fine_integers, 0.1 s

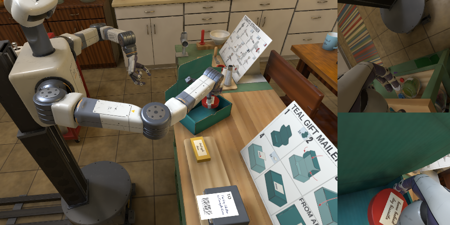R 712 -105 81, 6 -4 -100, 51 86 0, 81, tips 15 -1 126, 24 96 127, 6 93 125, -10 42 56, -22 42 51. L 439 138 124, 69 -32 -65, 72 35 60, 41, tips 15 -19 124, 24 -75 125, 6 -74 125, -10 -40 66, -21 -39 60. Base. Camera 294 -867 763, 19 72 -66, 96 -29 -4
71187,-10489,8133,8103,29614,-368,8060,1522,-83,12558,2368,9648,12703,615,9306,12545,-1010,4236,5624,-2203,4198,5101,43860,13787,12387,14194,17951,2415,4055,1515,-1873,12447,2378,-7464,12519,585,-7391,12535,-972,-4015,6596,-2149,-3939,5956,0,0,0

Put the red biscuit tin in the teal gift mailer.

71191,-10488,4533,8106,29591,-345,6564,1499,1604,12702,2329,9187,12796,625,8090,12453,-1053,4179,5670,-2168,4204,5113,43828,13769,12388,14198,17952,2418,4042,1516,-1876,12451,2382,-7469,12516,586,-7386,12539,-975,-4020,6591,-2138,-3944,5952,9,0,-3
